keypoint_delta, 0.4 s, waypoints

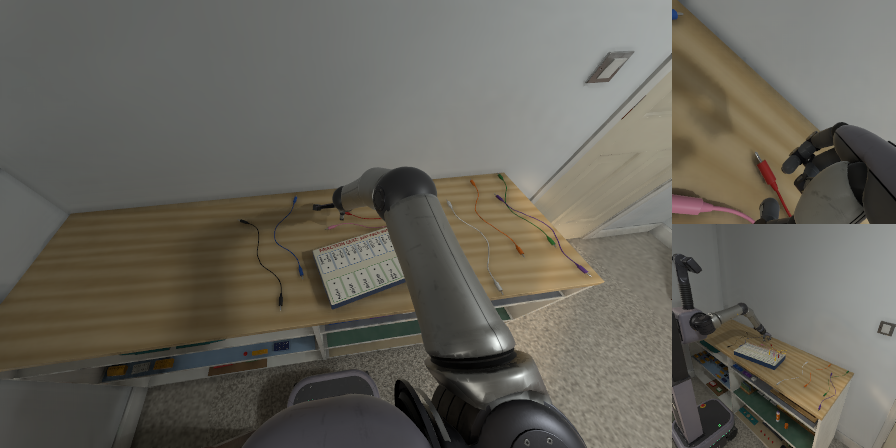R 25 620 535, -1 100 1, 14 -1 99, 17, tips 14 18 90, 14 58 92, 6 37 62, -8 34 55. Base. Head -8 52. Camera 675, 0 79 61, 100 0 0

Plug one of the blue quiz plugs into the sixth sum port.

R495484491505500508494500500t500503500i500500500m500500500r500500499 B500500500
